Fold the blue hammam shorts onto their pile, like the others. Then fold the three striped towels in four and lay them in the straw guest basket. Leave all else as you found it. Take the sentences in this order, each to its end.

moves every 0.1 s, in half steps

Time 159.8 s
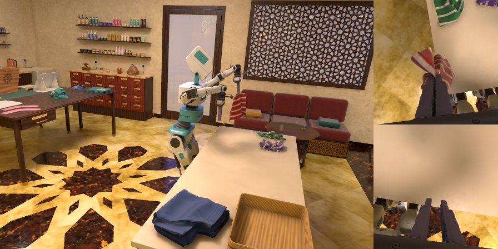C517 R576652796500600500471500404019e515591753 L636620924516599494467499406003e595586987

L505498531502500499500
L503500515
L501500504
hold
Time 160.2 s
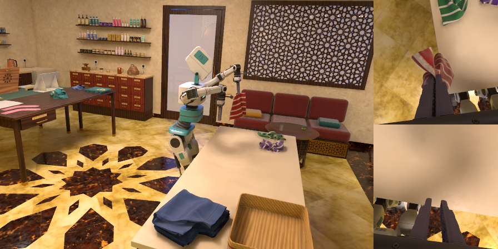C517 R576652796500600500471500404019e515591753 L637620927516599494467500406003e593587989

hold
hold
B500500498
B500500494
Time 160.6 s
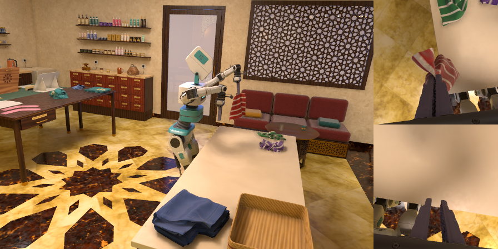C517 R575652796500600500470500405019e514591753 L637620926516599494466500406003e593587989

B500500487
B500500480
B500500473
B500500467
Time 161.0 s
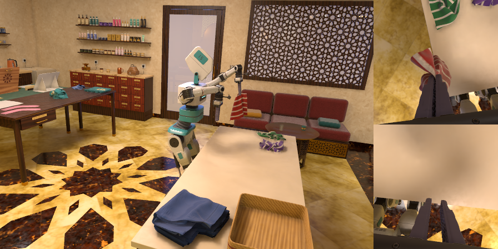C517 R569652792500600500464500407019e507591753 L639620917516599493460500408003e599587984

R499500498 L500500497 B500500461
B500500455
B500500450
B500500445
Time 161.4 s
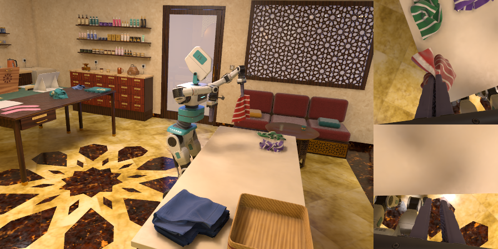C517 R557652785500600500453500412019e489591754 L642620901515599492449500414003e611587971

R498500501 B500500440
B500500435
L499498498 B500500431
B500500427
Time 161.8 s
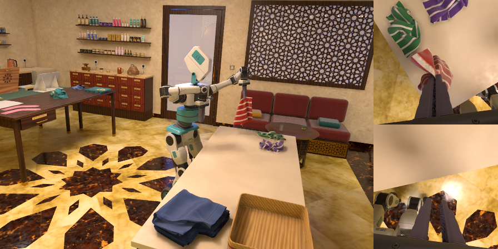C517 R533652777500600500435500424019e463591761 L642619871512599489432500427003e626587949

B500500424
R499500498 B500500422
B500500420
B500500418
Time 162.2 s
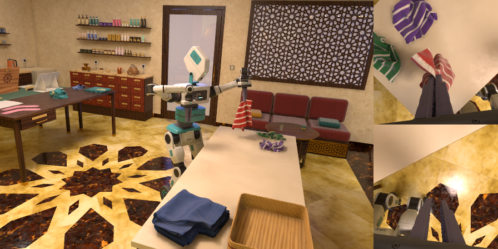C517 R510652774500600500420500440019e434591775 L636619844510599486418500443003e637587920

B500500416
B500500415
B500500416
L500500500 B500500417
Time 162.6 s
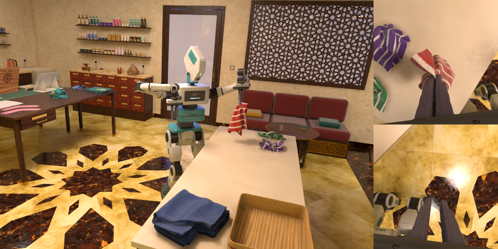C517 R477652779500600500406500465019e408591798 L618619810505599484405500469003e641587886

B500500418
B500500419
B500500421
B500500423
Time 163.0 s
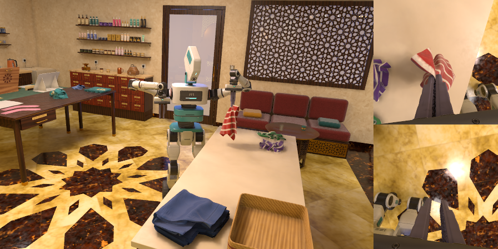C517 R455652788500600499401500486019e390591826 L599620788502599483401500490003e637587854

B500500426
B500500430
B500500434
B500500438
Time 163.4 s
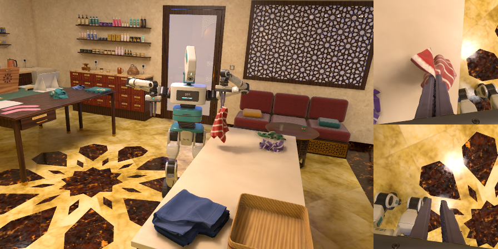C517 R433652804500600499401500510019e379591853 L573620770498599483401500514003e627587827

L500500500498500501500 B500500443
B500500449
R502500499 B500500454
L503500500 B500500459
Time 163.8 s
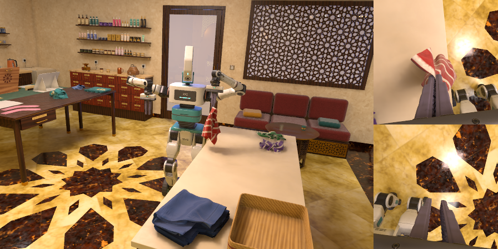C517 R422652816500600499403500524019e376591874 L556620762495598483404500527003e616587809

B500500465
B500500472
B500500478
B500500485
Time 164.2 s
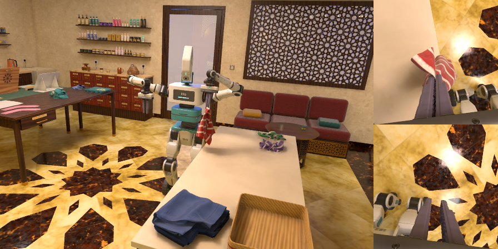C517 R416652824500600500406500533019e375591886 L544620758494598484407500536003e609587800

R502500499 L501500502 B500500492
B501500497
B505500500
B512500500
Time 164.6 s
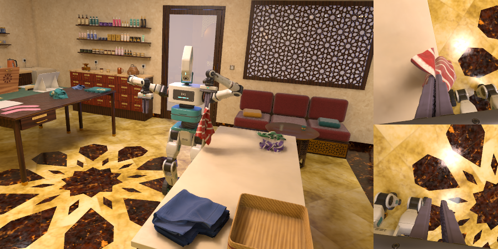C517 R415652824500600499406500534019e375591887 L543619757493598483407500537003e608587798

B521500500
B528500500
L500502497502500499500 B535500501
B541500501
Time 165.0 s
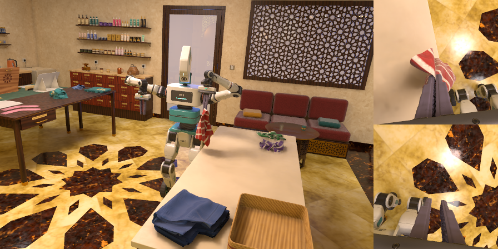C517 R411652811500600499406500533019e371591876 L539619745494598484407500537003e604587787

L499500498 B547500500
B552500500
B557500501
B561500501
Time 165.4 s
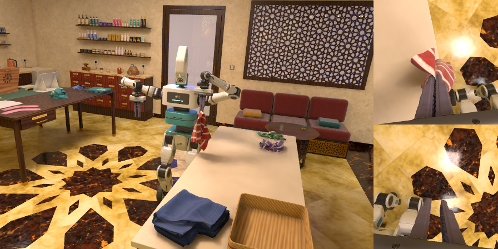C517 R403652789500600500406500533019e363591855 L531619723494599484407500537003e596587766

B565500501
B568500501
B570500501
B571500501
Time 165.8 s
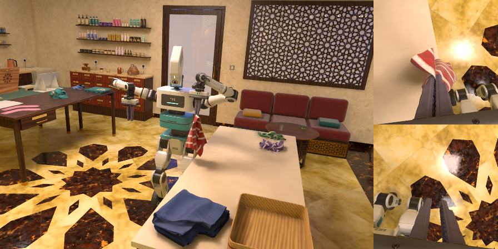C517 R393652760500600500406500533019e354591827 L521619694494599484407500537003e587587739

B571500501
B571500500
B570500500
B568500501
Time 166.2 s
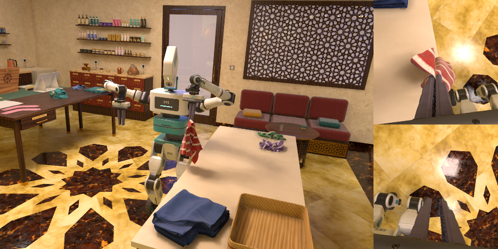C517 R383652731500600500406500533019e343591797 L511620665494599484407500536003e577587709

B565500501
B562500501
B558500501
B554500501
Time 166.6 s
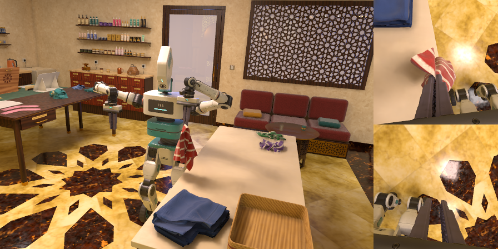C517 R375652705500600500405500533019e334591771 L503620640494599484407500536003e568587684

B548500500
B542500500
B536500501
B529500501
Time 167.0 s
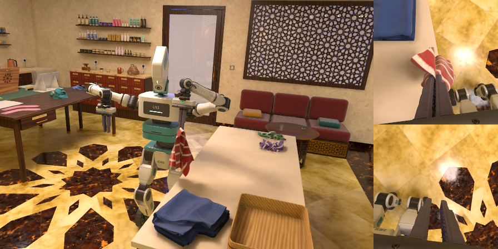C517 R369652688500600500405500532019e328591752 L497620623494599484407500536003e562587666

B522500500
B515500500
B508500500
B502500502
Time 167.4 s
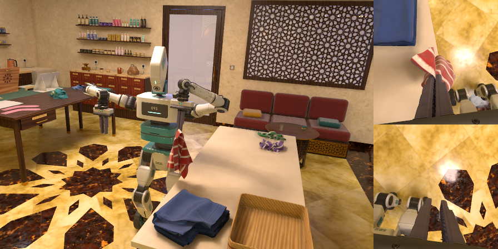C517 R367652683500600500405500532019e326591745 L495620618494599484407500536003e559587659

B499500507
B499500513
B500500520
L502500499 B501500527
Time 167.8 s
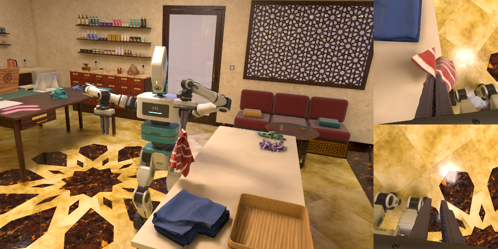C517 R370652680500600500404500529019e326591741 L500619620495599484405500533003e563587663

R502500499 B501500534
B500500540
B500500546
L501500502 B500500552
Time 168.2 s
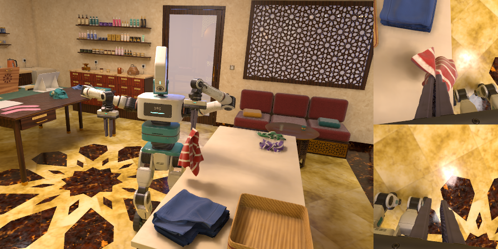C517 R380652668500600500401500515019e328591725 L518619626497598483402500519003e572587676

B500500557
R502500499 B500500561
B500500566
B500500570
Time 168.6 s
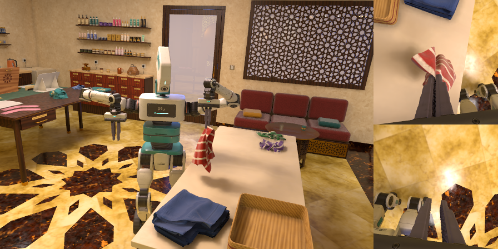C517 R394652655500600500400500499019e334590700 L537619638499598483400500503003e583587698

L503500500 B500500574
L503500500500498500500 B500500577
B500500579
R500500500500498500500 B500500581
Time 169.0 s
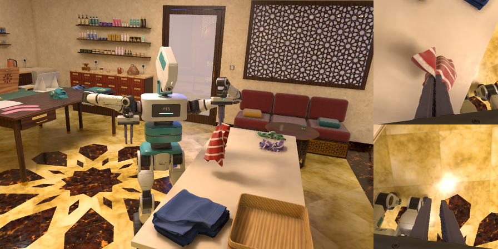C517 R420652641500600500404500473019e348590672 L563620661504598483403500476003e591587728

B500500583
R500500500500500500500 B500500584
B500500584
B500500583
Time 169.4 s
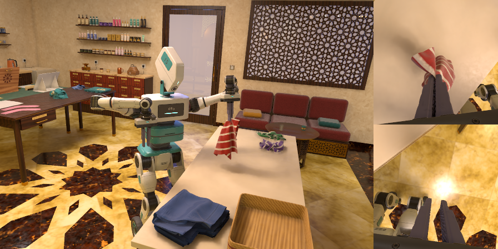C517 R448652635500600500414500449019e371590646 L581620690508598485412500452003e592587762

B500500583
B500500582
B500500580
B500500577
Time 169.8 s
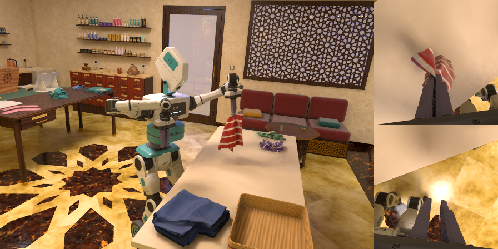C517 R476652635500600500429500429019e399590627 L591620722512598487427500432003e584587794

B500500574
B500500570
B500500567
B500500562
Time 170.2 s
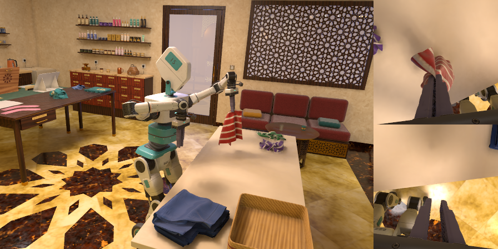C517 R499652641500600500446500416019e426590617 L594620750514598490443500418003e571587819

B500500558
L499500498 B500500552
B500500547
R499500498 B500500541
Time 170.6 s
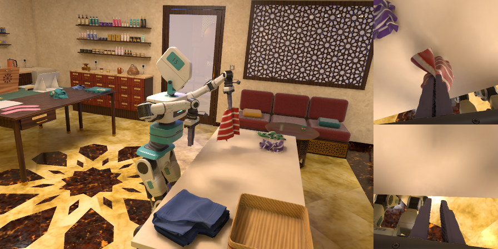C517 R515652648500600500459500409019e447590613 L591620770516598492456500410003e557587836

B500500535
B500500528
B500500522
L500500497 B500500515
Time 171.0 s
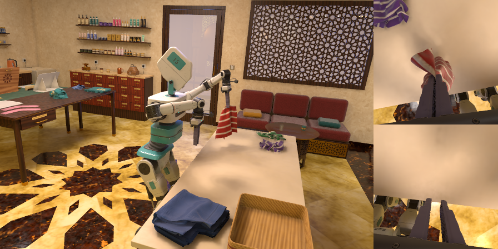C517 R523652653500600500467500406019e459591612 L589620781516598494464500407003e549587845

R497500500 B500500508
hold
hold
hold
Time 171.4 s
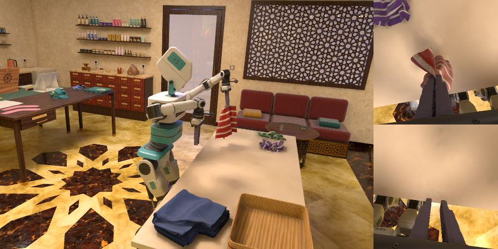C517 R523652653500600500468500405019e461591612 L589620781516599494464500407003e548587846

L500498500500502500500
hold
L500500500
hold
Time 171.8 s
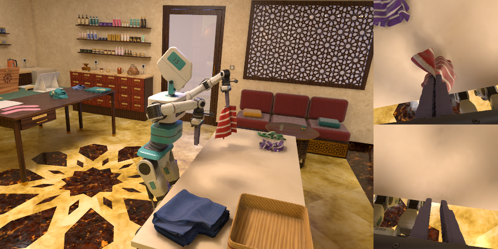C517 R523652653500600500468500405019e461591612 L589619781516598494463500407003e548587845

hold
hold
hold
hold
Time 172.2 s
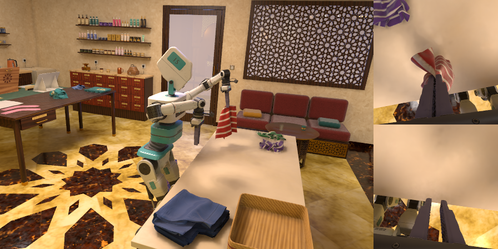C517 R523652653500600500468500405019e461591612 L589620781516598494463500407003e548587846

hold
hold
hold
hold
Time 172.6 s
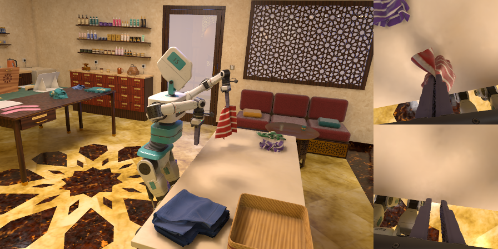C517 R523652653500600500468500405019e461591612 L589620781516599494463500407003e548587846

hold
hold
hold
hold
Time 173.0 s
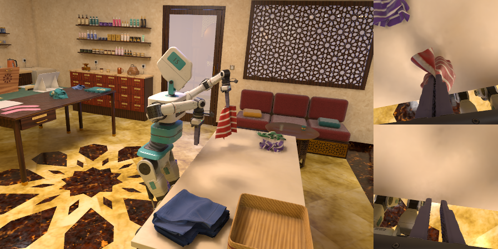C517 R523652653500600500468500405019e461591612 L589620781516598494463500407003e548587846

hold
hold
hold
hold
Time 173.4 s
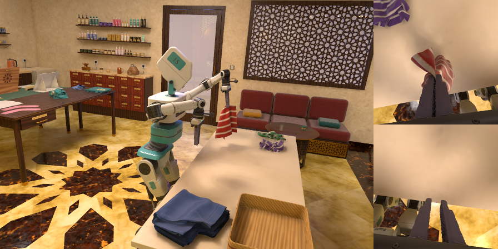C517 R523652653500600500468500405019e461591612 L589620781516598494463500407003e548587846

hold
hold
hold
hold
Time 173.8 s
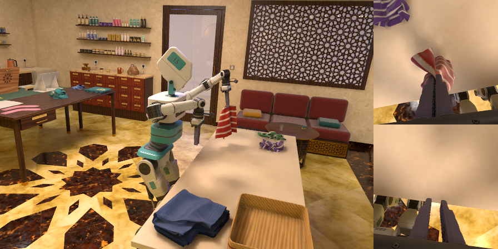C517 R523652653500600500468500405019e461591612 L589620781516598494463500407003e548587846

hold
hold
hold
R501500502500502500532 L499500498500502500500
R503502500503504500500 L499500496
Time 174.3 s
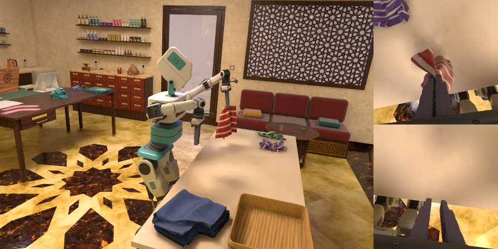C517 R523652653500600500467500406019e461591612 L589620781516598494463500407003e548587846

R504504502506506501500 L498500494502506499500
R507504503508510501500 L499498491502508499500
R509506506510514500500 L496498488502512499500
R513508508513516501500 L496500483503514498500
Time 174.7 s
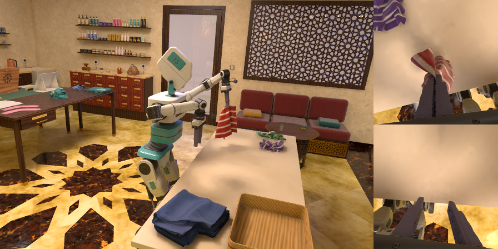C517 R525653654500600507459506409051e461592612 L588619779516598494456501410003e548587844

R514510510516520501500 L495500479503518498500
R517510510518524502500 L494498477503520498500
R521510512520526503500 L493498476505522497500
R521512512521528502500 L493498473505524497500
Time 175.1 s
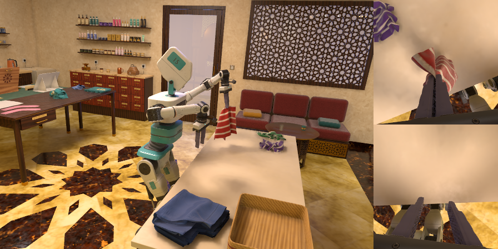C517 R529655657500598521443517420051e461594611 L587619774518598494443506418003e550586842

R519512513521528502500 L493498473506524498500
R519512513521528502500 L493498473506524498500
R520512515521528502500 L494498475503524498500
R520512515521528502500 L494498475503524498500
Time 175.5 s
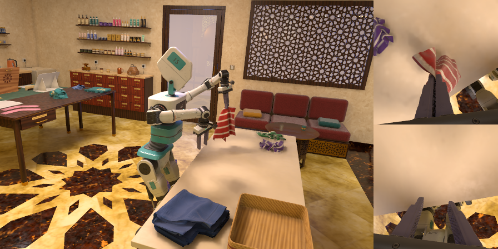C517 R534658660504593536427527437051e460598610 L585619768518598494429509430003e552584837

R519510516521528502500 L492498474505524497500
R518510515521530502500e485510496 L492498474505524497500e505488482
R518510515521528502500 L493498473505524497500e503488483
R517510517521528502500 L493498473503526498500
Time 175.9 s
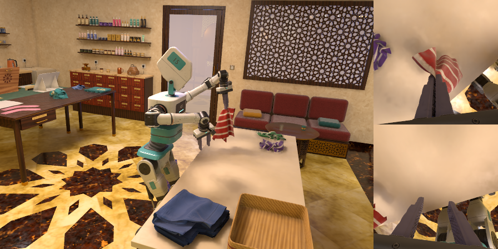C517 R538660663512587548415534460051e458601609 L583618762520598495418514445003e553582833

R514512517521528502500 L493500473503526498500
R514510517524526503500 L493500473505524497500
R514510517526522506500 L493498473505524497500
R513508518527518508500 L493498473505524497500
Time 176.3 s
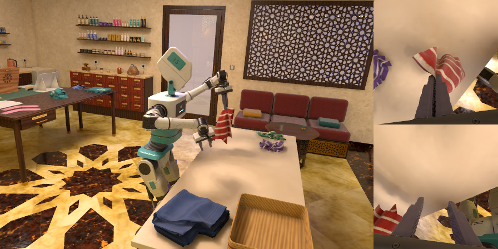C517 R541663667519577561408536483051e455605608 L582618756521598494409517462003e555581829

R511508519530518508500 L494498475505524497500
R511508519530518508500 L493498473505524497500
R512508521530516508500 L493498473503524498500
R512508521529516506500 L493498473503524498500
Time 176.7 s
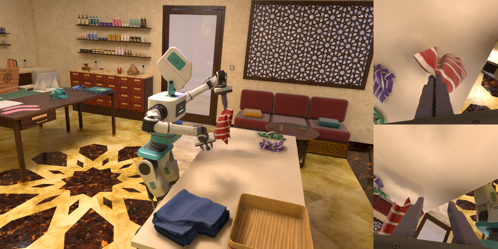C517 R543665671523563574405532503051e455609608 L580618751522597493404521480003e557580825

R514508520530518508500 L494498475505524497500
R513508518530518508500 L493498473505524497500
R511508519529518509500 L493498473505524497500
R511508519529518509500 L493498473505524497500e502490479
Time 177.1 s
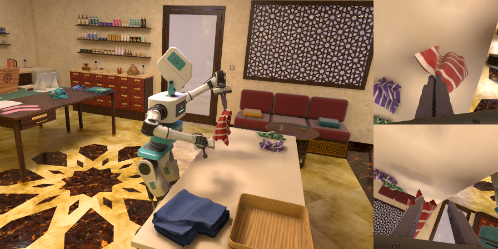C517 R546666675531547583405523522051e454613608 L579617745523597493403523499003e558580820

R512508521530518508500 L493498473505524497500e502490479
R513508518529516506500 L493498473505524497500e502494479
R512508516527516508500 L494500475503524498500e503496480
R510506517527516508500 L494498477503522498500
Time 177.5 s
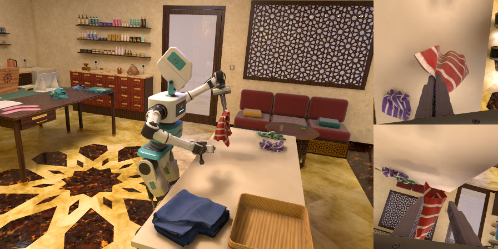C517 R549668679539530587408511538051e455617608 L577617739524597492405525517003e558578815

R509504516523514505500 L493498480503518498500
R506506513518512505500 L495500482503516498500
R504504509515508504500 L497500485502512499500
R505502507512506504500 L498500490502510499500
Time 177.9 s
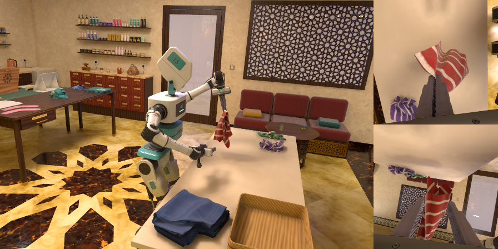C517 R550669682545520587411502546051e455621608 L576617735525597492407526528003e559578812

R503502505508506501500 L498500494502508499500
R502502503504504502500 L499500496
L499498498
hold
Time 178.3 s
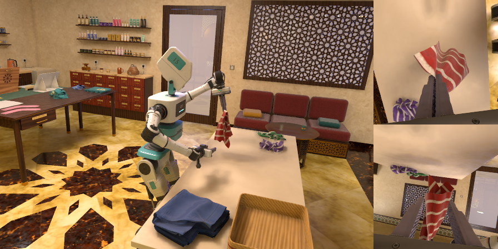C517 R551669682547518586412500548051e455622608 L576617735525596491408526530003e559578811

hold
L500500500
hold
hold
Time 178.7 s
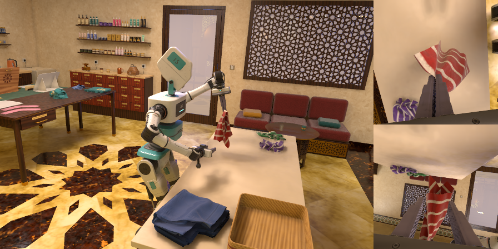C517 R551670682547518586412500548051e455622608 L576617735525596491408526530003e559578811

hold
hold
hold
hold
hold
